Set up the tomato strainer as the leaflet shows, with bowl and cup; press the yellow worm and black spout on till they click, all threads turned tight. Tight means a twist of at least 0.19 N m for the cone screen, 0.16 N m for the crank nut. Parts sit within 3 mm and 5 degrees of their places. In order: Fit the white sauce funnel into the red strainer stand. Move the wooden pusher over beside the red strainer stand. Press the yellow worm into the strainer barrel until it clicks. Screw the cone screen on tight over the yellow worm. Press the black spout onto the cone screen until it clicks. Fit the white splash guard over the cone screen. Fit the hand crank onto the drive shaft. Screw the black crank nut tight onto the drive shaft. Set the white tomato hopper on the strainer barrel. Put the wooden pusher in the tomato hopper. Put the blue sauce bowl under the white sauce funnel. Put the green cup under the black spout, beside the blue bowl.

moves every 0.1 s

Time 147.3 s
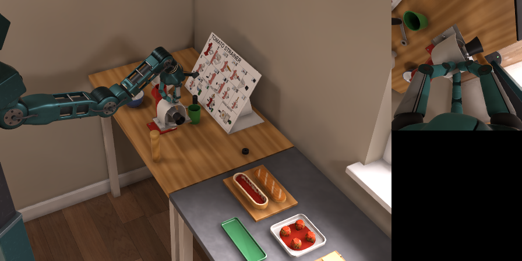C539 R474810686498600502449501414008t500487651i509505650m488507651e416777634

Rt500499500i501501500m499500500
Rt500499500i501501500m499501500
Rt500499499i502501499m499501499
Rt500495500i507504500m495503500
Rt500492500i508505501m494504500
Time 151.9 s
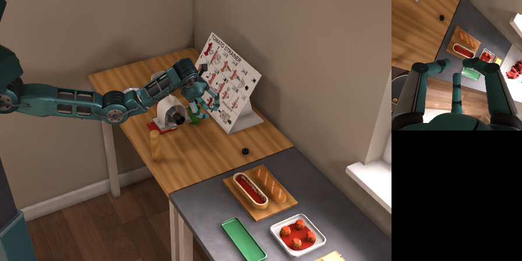C539 R510780629547588508544485412030t500477652i520511652m480512652e433758600

B529501528
R501502506 B538502539
B545503544
B551503547
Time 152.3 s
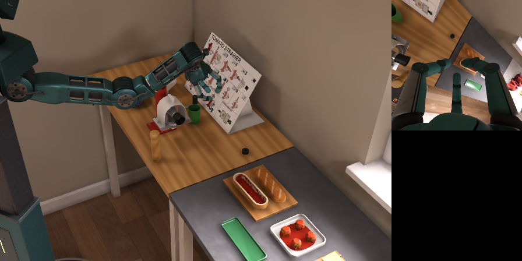C539 R512781661546588512552485416030t500477652i520511652m480512652e437758621

B557504549
B562505552
R500500502 B565506553
B567506552
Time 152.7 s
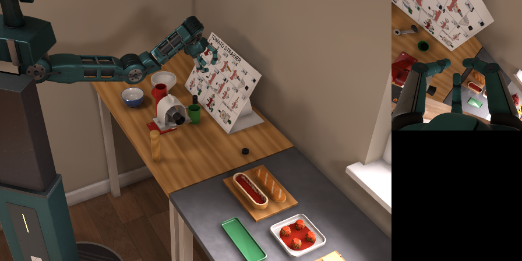C539 R507781711543588519564485425030t500477652i520511652m480512652e440758659

B569506550
B570506548
B569505546
B566505543
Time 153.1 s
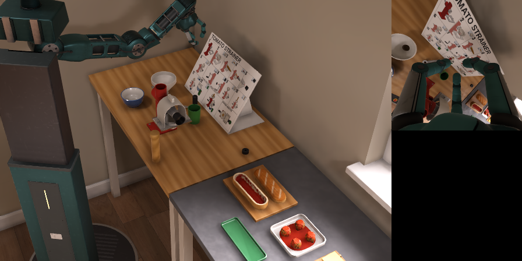C539 R495781763540588525575484436030t500477652i520511652m480512652e436758702

B562505541
R499499498 B558504538
B553504532
B547503529
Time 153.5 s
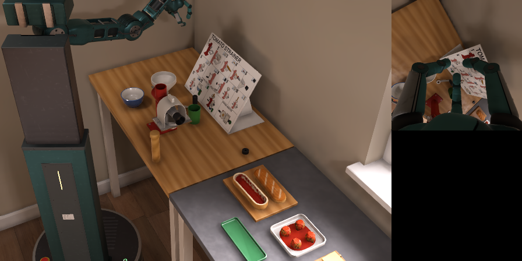C539 R479781804536588530583484446030t500477652i520511652m480512652e429758737

B539503523
B532502517
R501498496 B523502511
B515502504
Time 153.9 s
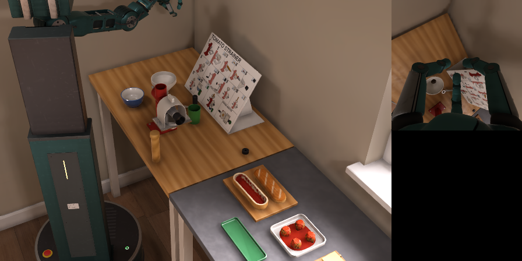C539 R470781824535588532586484451030t500477652i520511652m480512652e422758756

hold
hold
hold
hold
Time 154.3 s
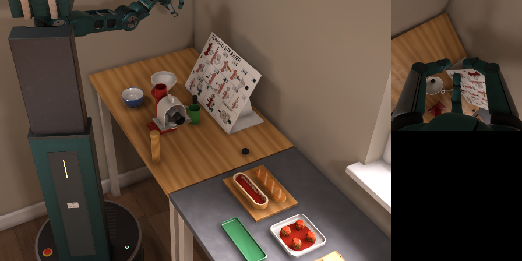C539 R472780822535588532585485450030t500477652i520511652m480512652e423758757

hold
hold
hold
hold
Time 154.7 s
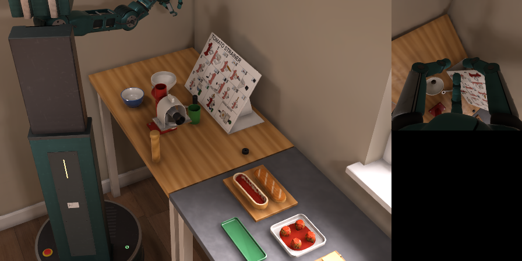C539 R470781824535588532586484451030t500477652i520511652m480512652e422758757

hold
R507513495497494497500t500497500i502501500m498501500 B500500500
R515528490494488495500t500492500i507504500m493504500
R521540484492482492500t500489500i510506500m491505500
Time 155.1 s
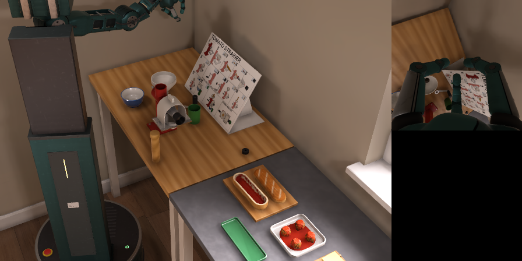C539 R475788821536588532590477463038t500472652i523513652m477514652e423757756

R524546479490477490500
R523549471489473490500i505503500
R520546467489471490500m498501500
R516544463488469491500
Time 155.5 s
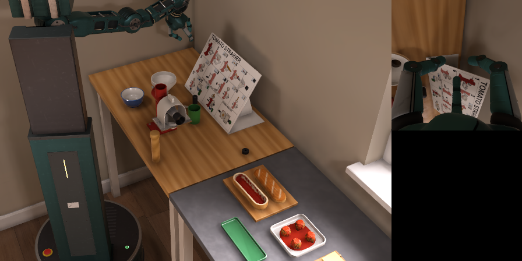C539 R485810808536588532591460506052t500466652i530517653m471517652e427757752

R512542461487468492500
R509539458487468493500
R507537456487467494500
R505534455487466496500
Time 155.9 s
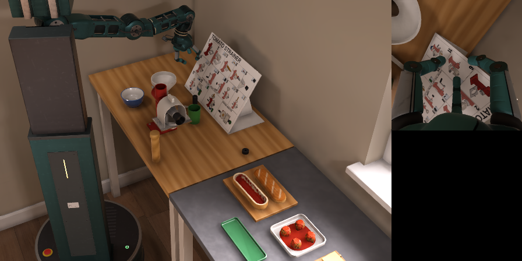C539 R489827789529590532571458556052t500466652i530517653m471517652e429762746

R502531454487467498500
R498529453487467500500
R494527453487467501500
R489526455486467503500
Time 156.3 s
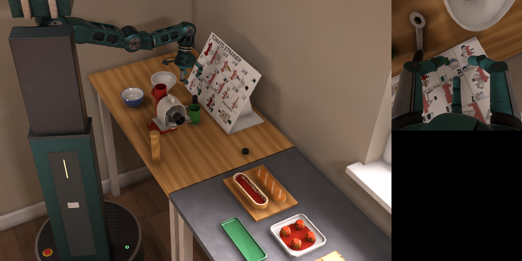C539 R488840768514596525533472590052t500466652i530517652m471517652e428772739

R483525458485468504500
R477525465485469504500
R472525474485472504500
R473520485487478503500
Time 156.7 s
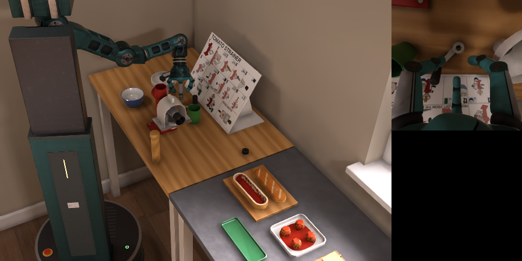C539 R478851753501600506491494599052t500466652i530517652m471517652e420788735

R479515494491486502500
R488508499495493501500
R496503500
hold
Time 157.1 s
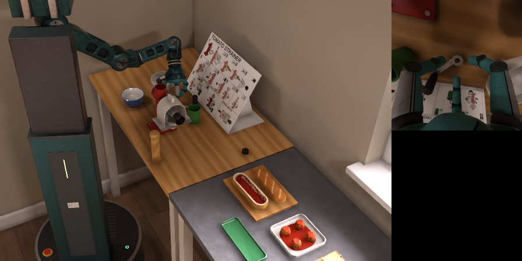C539 R473854752500600499481501598052t500466652i530517652m471517652e414793735

hold
hold
hold
hold
R500509502
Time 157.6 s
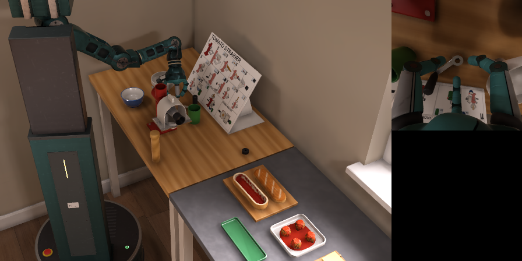C539 R473854752500600500482500598052t500466652i530517652m471517652e414793735

R500517503501500499500
R500519502
R500517500
R500514500500500500500
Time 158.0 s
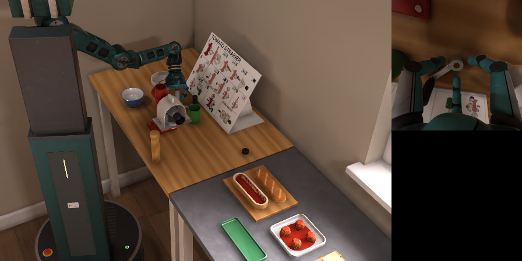C539 R473862753500600500482500598052t500466652i530517652m471517652e415792735

R500511500
hold
R500501500
hold
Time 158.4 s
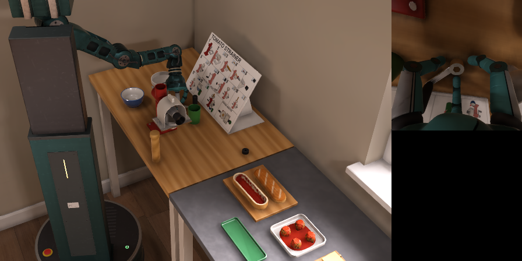C539 R473865753500600500482500598052t500466652i530517652m471517652e416791736

hold
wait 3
Rt500505500i495497500m504497500
Rt500511500i490494500m509495500
Rt500512500i490494500m510494500
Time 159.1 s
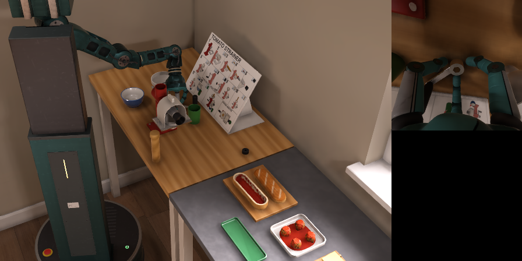C539 R473865753500600500482500598039t500473653i524514653m476514652e415791736

Rt500511500i490494500m510494500
Rt500510496i487493494m512493494
Rt500501500i498499500m501499500
Rt500503499i496498498m504498499
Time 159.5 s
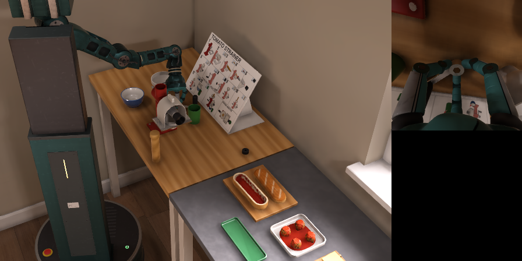C539 R473865753500600500482500598025t500480652i518510652m482510652e415791736

Rt500513495i484491492m516491493
Rt500526486i469482478m531482479
Rt500531480i463479469m536479469
Rt500527484i467481475m532481475
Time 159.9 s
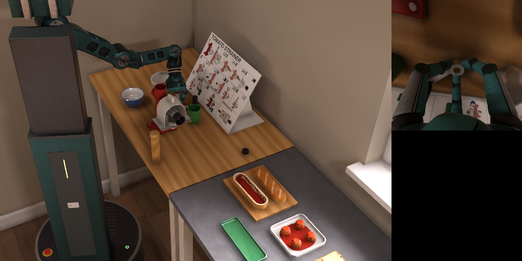C539 R473865753500600500482500598020t500482651i516509651m484509651e415791736

Rt500523487i470483479m529483479
R500494500t500522488i472484481m527484481
R500485500t500521488i473485482m526485482
R500479500t500520489i474485483m525485483
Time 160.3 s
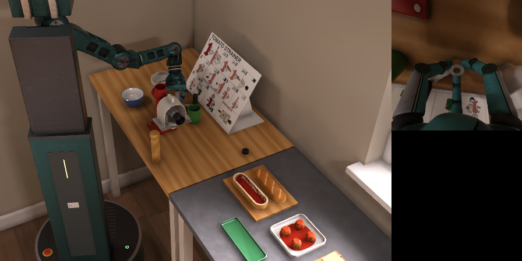C539 R474860753500600500482500598020t500482651i516509651m484509651e415792735

R500477500i475485484m525486484
R499482500
hold
R500498500t500519490i476486484m524486484
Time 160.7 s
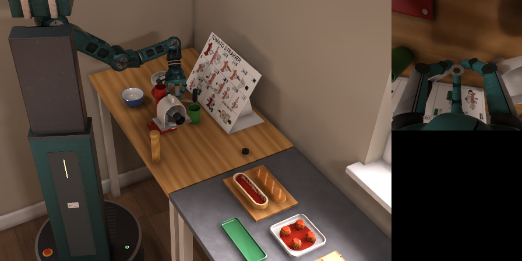C539 R473855753500600500482500598020t500482651i516509651m484509651e414793735

Ri476486485
hold
hold
R508494501503506495500i477486485m523486485
R516488502508512489500
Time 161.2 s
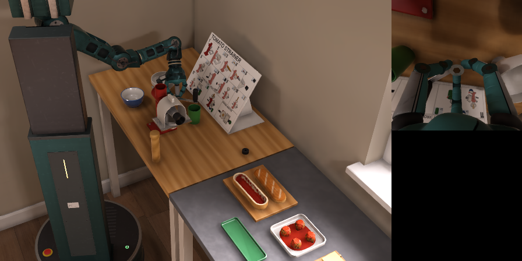C539 R475854753503600502485498599021t500482651i516509651m484509651e414793735

R521485503511517483500
R521485504513521480500
R517485505515524479500
R511487505515524478500
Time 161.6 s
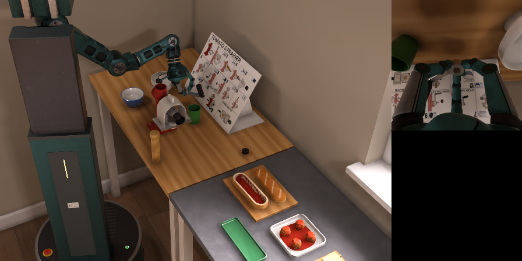C539 R484847755533593516512479597021t500482651i516509651m484509651e411798731

R504488504515525479500
R499488504516525480500
R495488503516525480500
R492487502516526481500
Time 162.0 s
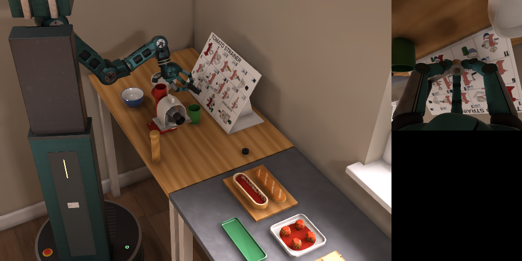C539 R486841757566573518535449579021t500482651i516509651m484509651e400807727

R490487501517526482500t500518491i477487486
R488487501517526482500
R486487500517525481500
R484488499517525481500
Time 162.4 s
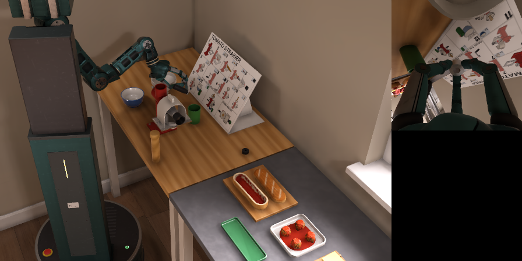C539 R481835757587549504542421545021t500482652i516509651m484509651e389812724

R482489498518525481500i478487487m522487486
R482489497518524481500
R481490496519523481500t500517491i479487487m521487486
R480491496519523481500
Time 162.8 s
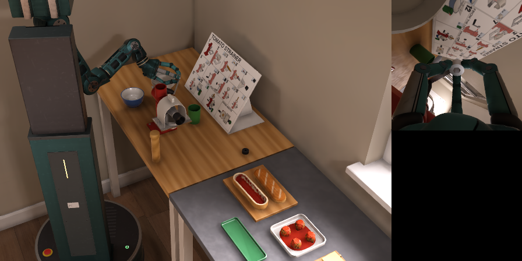C539 R473829755595525480527404507021t500482652i516509651m484509651e380816722

R479491495519523480500i479488488m521487487
R479492495519523480500i479487487
R478493494520522480500
R477494493520521479500
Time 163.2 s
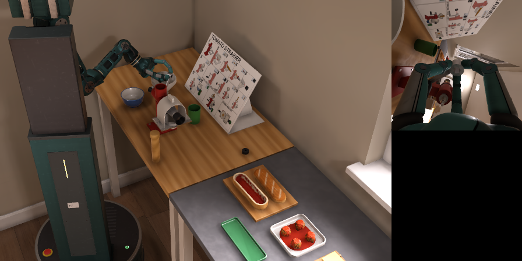C539 R464825752588508453494404473021t500482652i516509651m484509651e375817721

R477496492520521479500
R477497492520521479500
R478498491520520478500
R479500489520520478500
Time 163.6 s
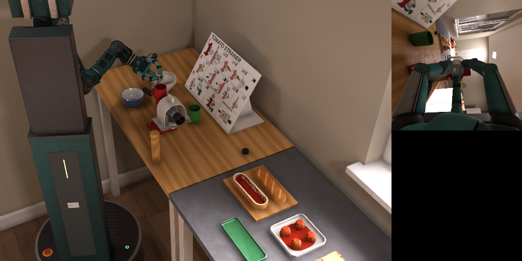C539 R453824748571501429454424454021t500482652i516509651m484509651e373817723

R480503486519519478500
R482506483517518480500
R488507482513514485500
R494506484508509490500
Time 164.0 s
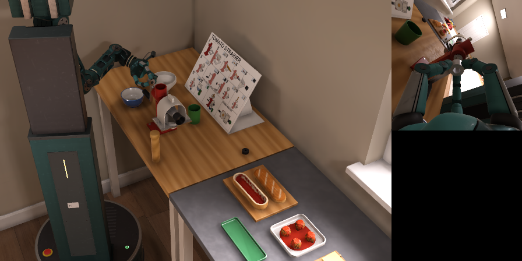C539 R446826740551504414424454453021t500482652i516509651m484509651e372817723

R498504490504505495500
hold
R500500500500500500500
hold
hold
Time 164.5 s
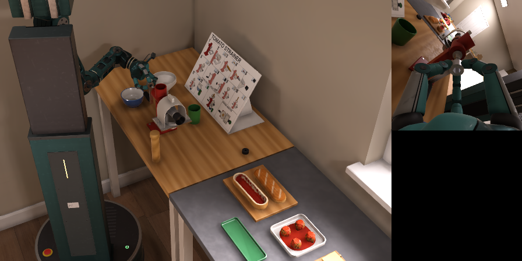C539 R445827738547505412421459455021t500482652i516509651m484509651e372817722

hold
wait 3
R502499496
R505499491499499500500
R506500489
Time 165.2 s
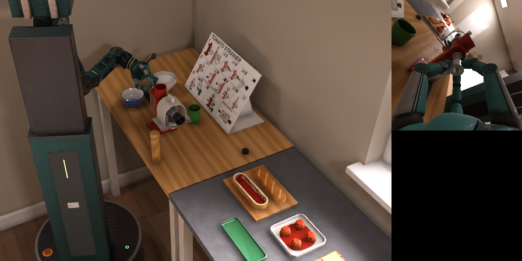C539 R446827736548504412421459455021t500482652i516509651m484509651e372817721

R506500490
R504500492
R503500495i480487488m521487486
R502500496
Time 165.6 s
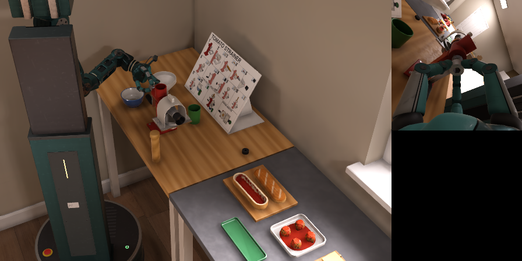C539 R448827732548504412421459455021t500482652i516509651m484509651e372818719

R502499496
R501499496
R501500497
Rt500518491i479487488m521487486
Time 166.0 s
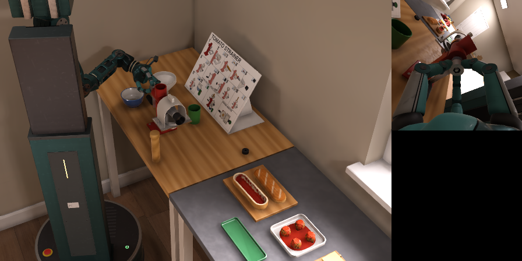C539 R449827731548504412421459455021t500482652i516509651m484509651e371818718

hold
hold
Rt500517491i480487488m521487487
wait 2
Ri480487488m520487487
Ri481487488m520487487
Ri481487488m520487487
Ri481487488m520487487
R500500499i480487488m520487487
R502500496i480487488m521487487
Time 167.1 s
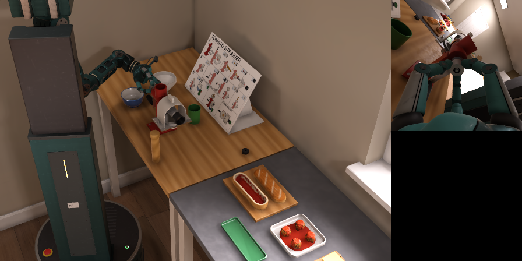C539 R449827731548504412421459455021t500482652i516509652m484509651e371818718

R503500494i480487488m521487487
R504499493i480487488m521487487
R504499493i480487488m520487487
R502500495i480487488m520487487
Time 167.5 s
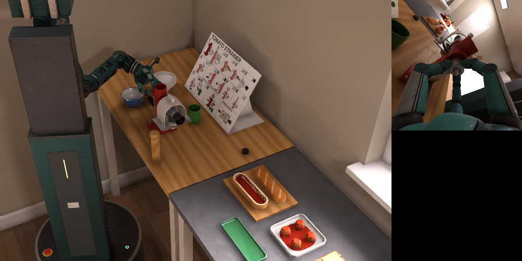C539 R451827728548504412421459455021t500482652i516509652m484509651e371818716

Ri481487488m520487487
Ri480487488m521487487
Ri480487488m521487486
Ri480487488m521487486
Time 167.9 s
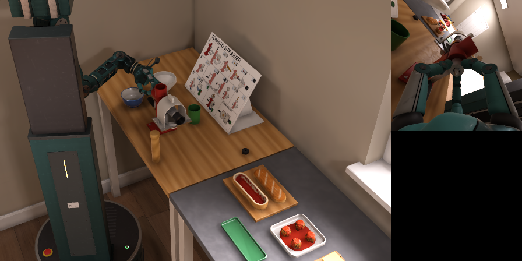C539 R451827728548504412421459455021t500482652i516509652m484509651e371818716

Ri480487488m521487486
Ri480487488m521487486
Ri480487488m521487486
Ri480487488m521486486
Ri480487488m521486486
Rt500513494i485490492m516490491
Rt500505498i495496497m506496497
Rt500499500i501500500m499500500
Rt500499500
Rt500498500i501501500m499501500
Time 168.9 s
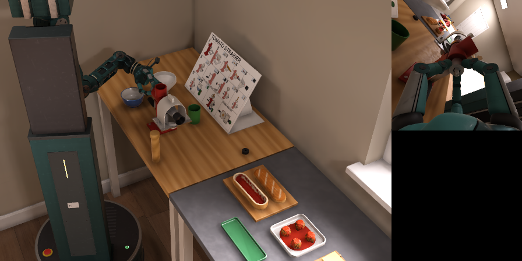C539 R451827728548504412421459455024t500480652i518510652m482510652e371818716

Rt500498500i502501500m499501500
Rt500494500i505503500m495503500
Rt500490500i509505500m491505500
hold
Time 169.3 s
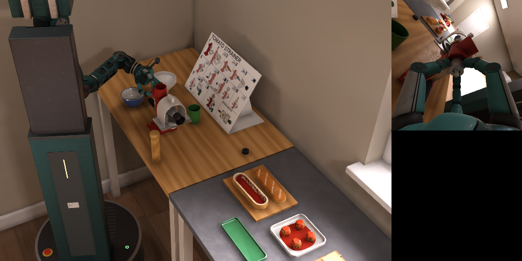C539 R451827727548504412421459455035t500474652i522513652m478513652e371818716

hold
hold
hold
R499500502
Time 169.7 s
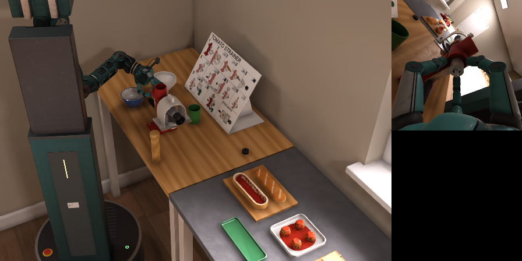C539 R451827727548504412421459455046t500469652i527516652m473516652e371818716

R495500511
R490499521500500501500
R490498530503500503500
R494497537506499505500i500500501
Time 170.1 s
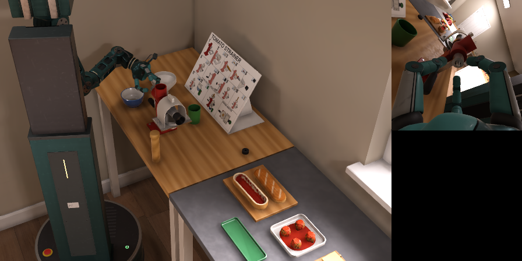C539 R447826738548508413422458453046t500469652i527516652m473516652e372817721

R503492547512499510500
R510488555517498515500
R515485560521497518500
R518484560523496519500
